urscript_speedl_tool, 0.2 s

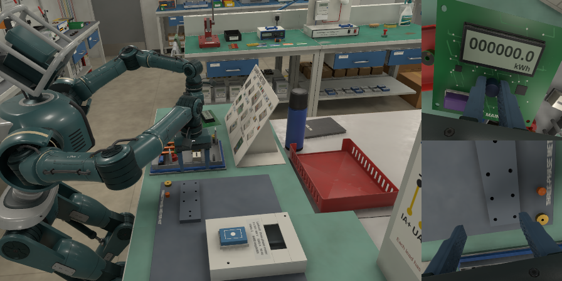R -80 592 852, 0 100 0, -99 0 -13, 70. L -88 592 1212, 0 100 0, 28 0 -96, 17. Base. Camera 710, -2 51 86, 100 5 0

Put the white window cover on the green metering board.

speedl(in_tool([0.203, -0.083, 0.000, -0.02, 0.03, 1.22]), a=5) # right
rq_move(92) # right
speedl(in_tool([-0.080, 0.220, -0.004, 0.00, 0.01, 0.36]), a=5) # left
rq_move(255) # left
set_base([0.000, 0.000, 0.00])
